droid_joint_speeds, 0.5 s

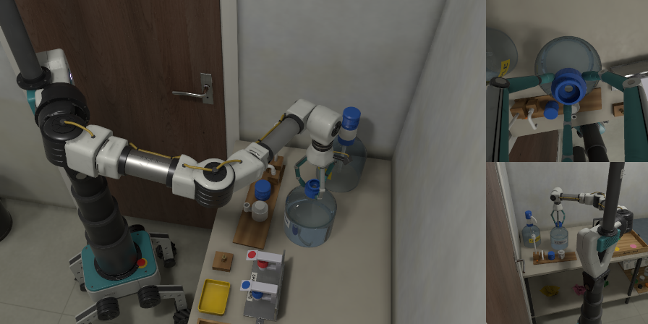R joints 81 37 -84 71 82 -89 -165, 697 -304 235, 0 -1 -100, -95 -33 0, 53, tips 0 -29 199, 29 18 199, -29 18 199. Torso joints 463. Base. Camera 191 -1153 1531, 19 61 -77, 95 -31 -1

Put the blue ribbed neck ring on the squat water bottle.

[-0.01, -0.03, 0.00, -0.07, 0.01, -0.01, -0.04, 0.78, 0.000, -0.002, 0.002, 0.000, 0.000, 0.000, 0.000, 0.000, 0.000, 0.000, 0.000, 0.000, 0.000]
